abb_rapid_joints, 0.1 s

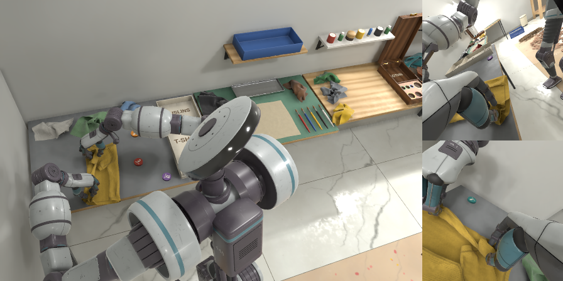R joints 70 18 -68 73 66 -52 -19, 763 105 48, 1 1 -100, 43 90 1, 20, tips 21 38 153, 29 79 154, 6 78 154. L joints 36 35 -21 94 77 -89 -73, 589 227 37, -1 -3 -100, 10 99 -3, 9, tips 22 -46 151, 30 -75 154, 6 -77 154. Torso joints 524. Base. Camera -303 412 1531, 43 -44 -78, -61 -79 10
T_ROB_R: MoveAbsJ [69.6,17.6,-67.8,73.1,65.6,-51.7,-19.5], vmax, fine, tool0;
T_ROB_R: g_MoveTo 20.0;
T_ROB_R: Set_thumb [21.5,38.0,153.2];
T_ROB_R: Set_index [29.4,78.6,154.3];
T_ROB_R: Set_middle [6.0,78.3,154.1];
T_ROB_L: MoveAbsJ [35.8,35.0,-21.3,93.9,77.0,-89.0,-73.0], vmax, fine, tool0;
T_ROB_L: g_MoveTo 9.5;
T_ROB_L: Set_thumb [21.8,-46.2,151.4];
T_ROB_L: Set_index [29.7,-75.1,153.6];
T_ROB_L: Set_middle [5.9,-77.1,153.5];
Set_torso [523.6];
Set_base [0.0,0.0,0.0];

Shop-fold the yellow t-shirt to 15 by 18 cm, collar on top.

T_ROB_R: MoveAbsJ [69.3,18.3,-67.7,73.9,65.6,-51.7,-19.5], vmax, fine, tool0;
T_ROB_R: g_MoveTo 20.2;
T_ROB_R: Set_thumb [21.4,38.1,153.2];
T_ROB_R: Set_index [29.4,78.5,154.3];
T_ROB_R: Set_middle [5.8,79.1,154.0];
T_ROB_L: MoveAbsJ [35.5,35.0,-21.4,94.7,76.2,-88.5,-72.1], vmax, fine, tool0;
T_ROB_L: g_MoveTo 13.6;
T_ROB_L: Set_thumb [21.8,-42.7,152.4];
T_ROB_L: Set_index [29.7,-77.1,153.5];
T_ROB_L: Set_middle [5.9,-76.8,153.4];
